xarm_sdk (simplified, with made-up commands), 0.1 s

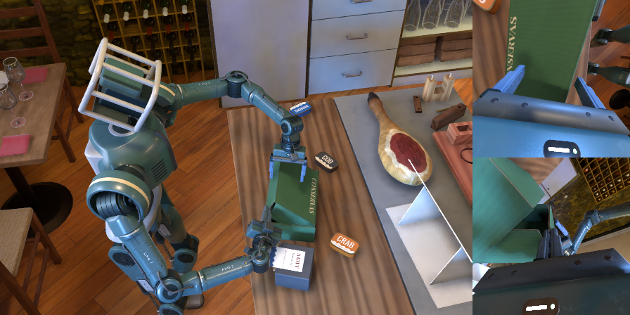R 462 -2 986, 2 100 0, -90 1 43, 2. L 521 131 1021, -6 -25 -97, -100 2 6, 99. Base. Camera 591 -1074 2381, -14 68 -72, 99 14 -7
right.set_servo_cartesian([461.8, -2.1, 986.5, 89.6, 64.6, 178.7])
right.set_gripper_position(15)
left.set_servo_cartesian([520.6, 130.7, 1021.1, 176.6, -14.6, -90.5])
left.set_gripper_position(768)
base.move(0.0, 0.0, 0.0)

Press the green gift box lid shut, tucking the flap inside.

right.set_servo_cartesian([461.4, -1.7, 987.2, 89.4, 65.0, 178.5])
right.set_gripper_position(0)
left.set_servo_cartesian([520.8, 129.7, 1020.1, 176.8, -14.7, -90.4])
base.move(0.0, -0.2, 0.0)
